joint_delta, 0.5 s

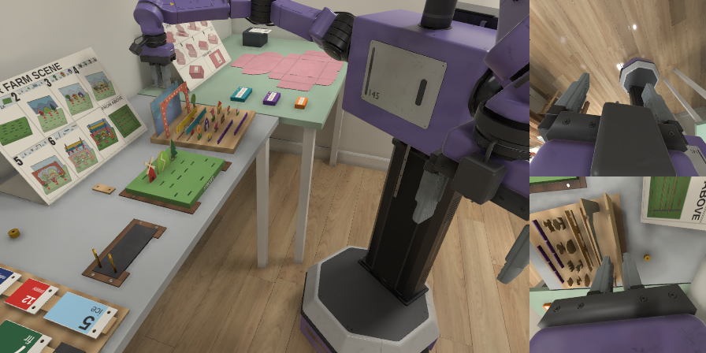R joints 132 75 45 69 66 109 -88, 477 -608 163, 0 0 -100, 69 -72 -1, 21. L joints 161 -15 -32 100 49 -87 -10, 460 365 306, 0 0 -100, 0 -100 0, 94. Torso joints 711. Base. Camera 800 476 595, -44 -67 -59, -84 55 0

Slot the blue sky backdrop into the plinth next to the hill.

R459508500507527442528500 B500500500
